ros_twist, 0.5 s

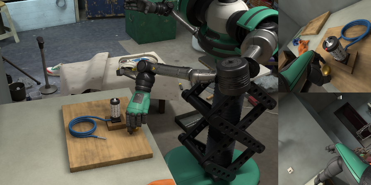R 266 -433 1093, 77 63 0, 59 -72 36, 96, tips 15 -12 123, 21 106 124, 4 106 125, -13 107 122, -28 104 102. L 533 158 839, -1 0 -100, -70 -71 0, 28, tips 15 -17 124, 15 -77 125, 6 -44 74, -10 -40 66, -21 -39 60. Base. Camera 920 1068 1583, -35 -78 -52, -91 41 0

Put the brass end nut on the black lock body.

right_twist: {linear: {x: 0.000, y: 0.000, z: 0.000}, angular: {x: 0.00, y: 0.00, z: 0.00}}
right_gripper: {position: 0.096}
right_thumb: {thumb_x: 0.000, thumb_y: 0.000, thumb_z: 0.000}
right_index: {index_x: 0.000, index_y: 0.000, index_z: 0.000}
right_middle: {middle_x: 0.000, middle_y: 0.000, middle_z: 0.000}
right_ring: {ring_x: 0.000, ring_y: 0.000, ring_z: 0.000}
right_little: {little_x: 0.000, little_y: 0.000, little_z: 0.000}
left_twist: {linear: {x: -0.001, y: 0.000, z: 0.002}, angular: {x: 0.00, y: 0.00, z: 0.00}}
left_gripper: {position: 0.017}
left_thumb: {thumb_x: 0.000, thumb_y: -0.012, thumb_z: 0.000}
left_index: {index_x: 0.000, index_y: 0.017, index_z: 0.000}
left_middle: {middle_x: 0.000, middle_y: 0.000, middle_z: 0.000}
left_ring: {ring_x: 0.000, ring_y: 0.000, ring_z: 0.000}
left_little: {little_x: 0.000, little_y: 0.000, little_z: 0.000}
cmd_vel: {linear: {x: 0.000, y: 0.000}, angular: {z: 0.000}}
